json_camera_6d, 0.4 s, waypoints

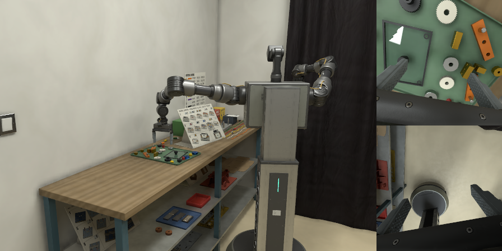R 842 -141 2405, 0 98 20, 100 1 -7, 110. L -167 107 2036, 0 98 20, -93 -7 35, 110. Base. Camera 612, 0 -98 -20
{"right": {"position": [0.842, -0.141, 2.405], "rotation": [0.072, -0.204, 0.976, 0.997, 0.014, -0.071], "gripper": 0.110}, "left": {"position": [-0.167, 0.107, 2.036], "rotation": [-0.357, 0.192, -0.914, -0.934, -0.071, 0.350], "gripper": 0.110}, "base": [0.000, 0.000, 0.000]}

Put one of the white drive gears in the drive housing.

{"right": {"position": [0.840, -0.142, 2.406], "rotation": [0.072, -0.204, 0.976, 0.997, 0.012, -0.071], "gripper": 0.110}, "left": {"position": [-0.167, 0.108, 2.034], "rotation": [-0.357, 0.193, -0.914, -0.934, -0.072, 0.350], "gripper": 0.110}, "base": [-0.007, 0.000, -0.070]}
